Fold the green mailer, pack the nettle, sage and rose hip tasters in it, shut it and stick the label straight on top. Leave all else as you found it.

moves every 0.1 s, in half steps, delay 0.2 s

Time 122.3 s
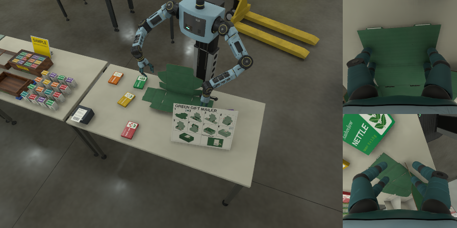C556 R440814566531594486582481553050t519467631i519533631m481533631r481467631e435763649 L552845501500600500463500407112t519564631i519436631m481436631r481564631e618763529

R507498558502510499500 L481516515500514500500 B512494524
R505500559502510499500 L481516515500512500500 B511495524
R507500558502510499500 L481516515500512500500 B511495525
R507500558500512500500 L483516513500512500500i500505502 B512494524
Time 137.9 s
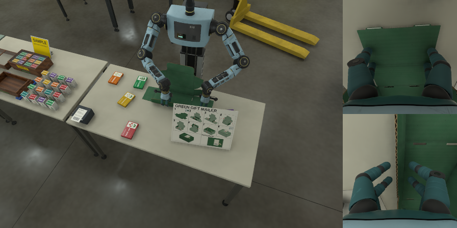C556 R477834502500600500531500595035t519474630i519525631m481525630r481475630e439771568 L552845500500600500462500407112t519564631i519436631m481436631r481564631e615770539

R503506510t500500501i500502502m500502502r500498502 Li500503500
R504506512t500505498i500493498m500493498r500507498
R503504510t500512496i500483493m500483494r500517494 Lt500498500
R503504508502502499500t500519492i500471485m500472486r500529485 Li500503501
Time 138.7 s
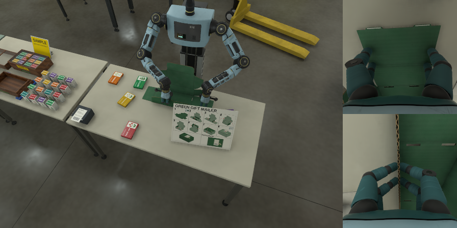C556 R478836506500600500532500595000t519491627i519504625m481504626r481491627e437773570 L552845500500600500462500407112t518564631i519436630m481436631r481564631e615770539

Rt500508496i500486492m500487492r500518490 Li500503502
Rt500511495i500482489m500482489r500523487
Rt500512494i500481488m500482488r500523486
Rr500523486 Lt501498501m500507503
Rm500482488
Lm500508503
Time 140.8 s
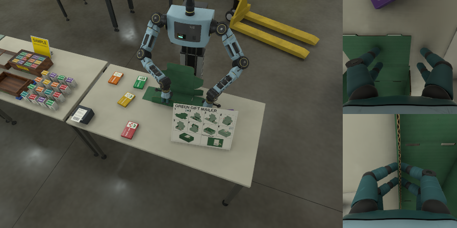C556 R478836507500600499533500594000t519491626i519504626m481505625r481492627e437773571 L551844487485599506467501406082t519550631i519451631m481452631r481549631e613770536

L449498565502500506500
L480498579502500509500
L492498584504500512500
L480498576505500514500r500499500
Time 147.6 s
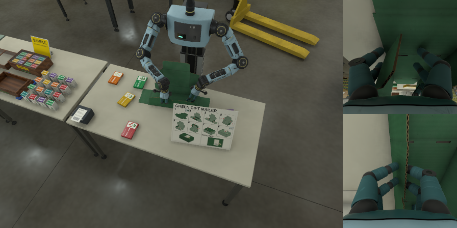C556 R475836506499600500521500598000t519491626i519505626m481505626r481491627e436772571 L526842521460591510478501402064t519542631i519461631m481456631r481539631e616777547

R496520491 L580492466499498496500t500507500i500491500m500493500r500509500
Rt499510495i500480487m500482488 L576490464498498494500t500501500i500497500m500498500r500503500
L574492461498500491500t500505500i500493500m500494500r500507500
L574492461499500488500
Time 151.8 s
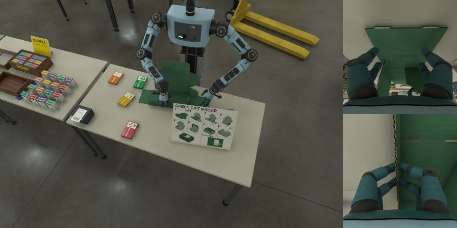C556 R474836501500600500521500598000t519491626i519504624m481504624r481491626e438770568 L552838510459591509477500403084t519550631i519450632m481450631r481551631e631763549

hold
hold
hold
L498500501
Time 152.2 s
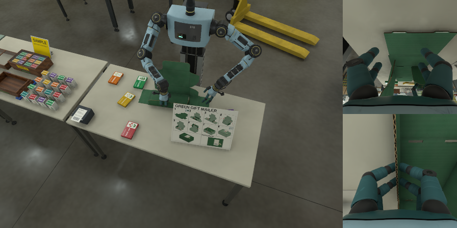C556 R474836501500600500521500598000t519491626i519504624m481504624r481491626e438770568 L556837515457589511477501403084t519550631i519450632m481450631r481551631e635758552

L496500508
R499522508 L486500531498496501500
R500522510 L469500552500494503500
L446500551500494503500
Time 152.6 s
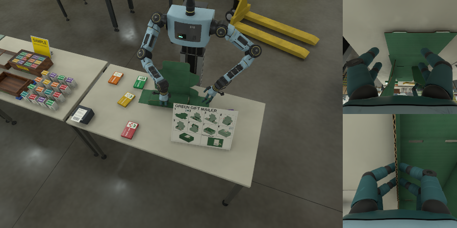C556 R474836501500600500521500598000t519491626i519504624m481504624r481491626e438770568 L555837515457589511477501403084t519550631i519450632m481450631r481551631e635758552

R500522513 L430500536
L419500516
L422500494
L440500465499500496500
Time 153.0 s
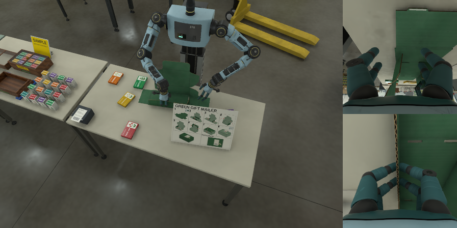C556 R474836502500600500521500598000t519491626i519504624m481504624r481491626e438771568 L546837523455589509480500402084t519550631i519450632m481450631r481551631e634761553

L458500439500500493500
L472500421498500491500
L470502422498500491500
L458512449
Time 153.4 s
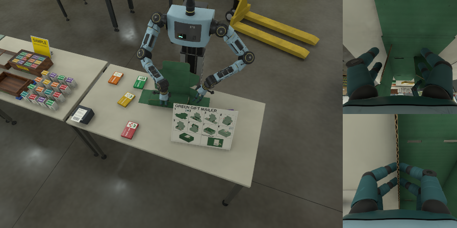C556 R474836502500600500521500598000t519491626i519504624m481504624r481491626e437771569 L536837516457590509480501402084t519550631i519450632m481450631r481551631e625770549

L444520483
L434522513498498497500t500495500i500508500m500511501r500492500
L432522532t500488500i500518500m500521501r500482500
L426518534t500481499i500528498m500530499r500472498
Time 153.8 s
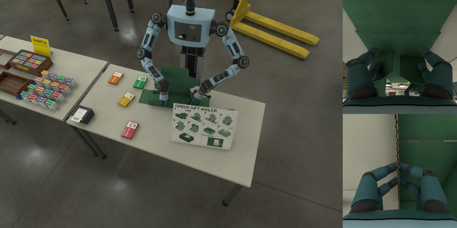C556 R474836502500600500521500598000t519491626i519504624m481504624r481491626e437771569 L529840509460591509480501402084t519550631i519450632m481447631r481551631e615775543

L422512530t500506500i500493500m500495500r500506500
L419508522i500484499m500483499r500517499
L425504520m500475499r500524499
L447502513i500491499m500482497r500517497
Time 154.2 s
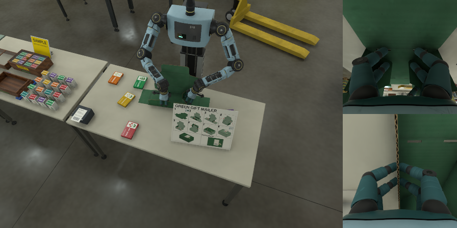C556 R474836502500600500521500598000t519491626i519504624m481504624r481491626e437771569 L517842514461592509480501402063t519542632i519463632m481463632r481537632e606780543

Lm500488498r500512498
Li500499500m500493498r500507498
L509500498t500498500i500505500m500506501r500494501
L548500484t500493500i500512501m500516502r500483502
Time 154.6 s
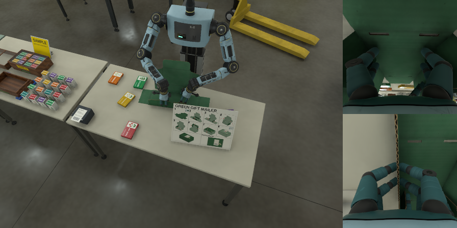C556 R474836502500600500521500598000t519491626i519504624m481504624r481491626e437771569 L508843516461592508481500402085t519551631i519450631m481442630r481558630e599782542

L589498472t500488500i500519500m500524502r500476502
L618496467t500502500i500495500m500501500r500499500
L628490470i500489499r500508499
L625470475501500502500i500488499m500490499
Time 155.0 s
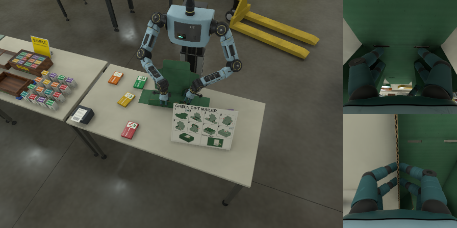C556 R474836502500600500521500598000t519491626i519504624m481504624r481491626e437771569 L518842513461592508481500402064t519542631i519462632m481459632r481540632e604780542

L616450477504498505500
L608436483510486507500i500498500r500502500
L599434487520472510500t500496500i500505500m500505500r500495500
L586446494529458511500m500505500
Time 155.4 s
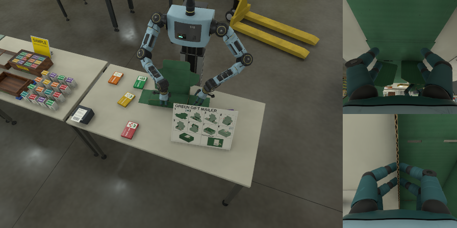C556 R474836502500600500521500598000t519491626i519504624m481504624r481491626e437771569 L540836508459591508482501402084t519550631i519450631m481450631r481550631e621771545

R502520509503502500500 L574462498537448512500t500496500m500505500
R513512523503510500500 L564474501541442511500t500496500i500505500m500505500r500495500
R524506537503518500500 L561480504541440511500t500496500i500505500m500505500r500495500
R531512547502524499500 L559482505540438510500t500496500i500505500m500505500r500495500
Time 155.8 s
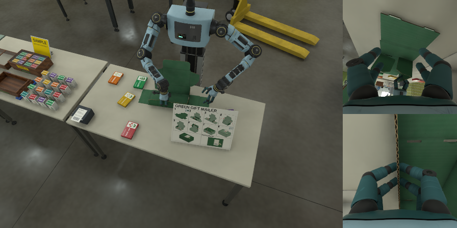C556 R474836502500600500522500598000t519491626i519504625m481504625r481491626e437771569 L555827507451586512507517402075t519546631i519455631m481455631r481546631e634758550

R532518548502524499500 L555484506537444509500t500496500i500505500m500505500r500495500
R524518537 L536488505525462506500t500496500i500505500m500505500r500495500
Lt500496500i500505500m500505500r500495500
Lt500496500i500505500m500505500r500495500
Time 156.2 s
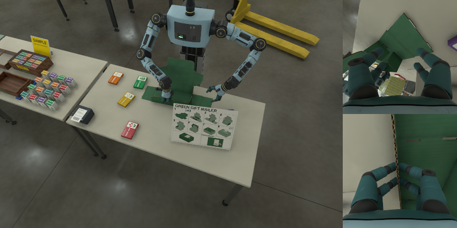C556 R479836509500600500534500594000t519490626i519503625m481505625r481492627e436773572 L565824508442580512539541417064t519541631i519460631m481460631r481540631e640746553

Lt500495500i500505500m500505500r500495500
Lt500495500i500505500m500505500r500495500
Lt500495500i500505500m500505500r500495500
Lt500495500i500505500m500505500r500495500
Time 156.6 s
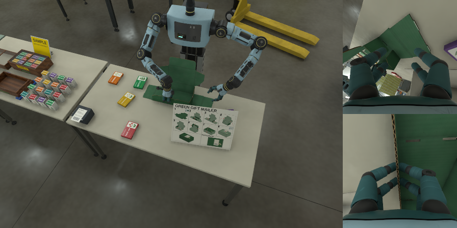C556 R480836510500600500535500594000t519490626i519503625m481505625r481492627e436774572 L566824508440579512542543420052t519535631i519466631m481467631r481534631e641744554

Lt500495500i500505500m500505500r500495500
Lt500494500i500505500m500505500r500495500
Lt500494500i500505500m500505500r500495500
Lt500494500i500505500m500505500r500495500
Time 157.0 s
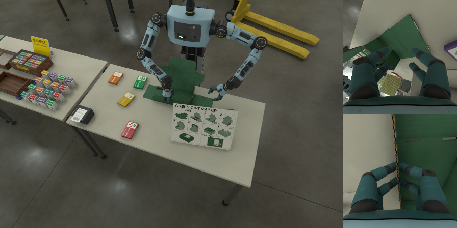C556 R480836510500600500535500594000t519490626i519503625m481505625r481492626e436774572 L566824508440579512542543420042t519529631i519471631m481471631r481529631e641744554

Lt500494500i500505500m500505500r500495500
Lt500494500i500505500m500505500r500495500
Lt500494500i500505500m500505500r500495500
Lt500494500i500505500m500505500r500495500
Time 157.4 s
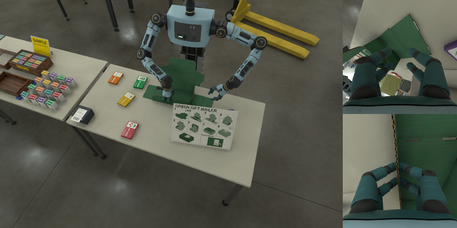C556 R480836510500600500535500594000t519490626i519503625m481505625r481492626e436774572 L566824508440579512542543420028t519522631i519477631m481477631r481523631e641744554

Lt500494500i500505500m500505500r500495500
Lt500494500i500505500m500505500r500495500
Lt500494500i500505500m500505500r500495500
Lt500494500i500505500m500505500r500495500
